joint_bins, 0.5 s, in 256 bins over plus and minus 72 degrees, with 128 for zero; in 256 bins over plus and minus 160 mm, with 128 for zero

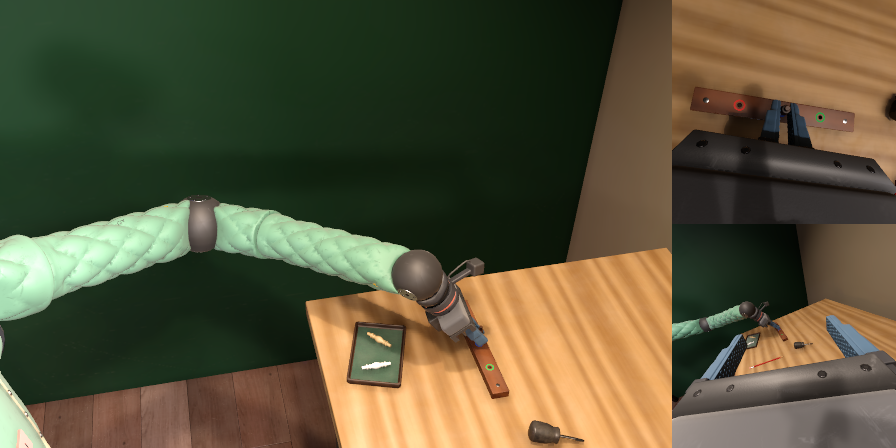R joints 35 43 5 100 -71 71 -36, 802 -426 1107, 47 88 -7, 88 -47 -4, 110. L joints 68 32 -67 94 -133 74 46, 947 78 839, 58 -15 -80, -21 -98 3, 12. Torso joints 543. Camera 322 -839 1981, 27 73 -63, 93 -36 -1

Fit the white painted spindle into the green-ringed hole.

128 128 128 128 128 128 128 255 128 128 128 128 128 129 128 64 128
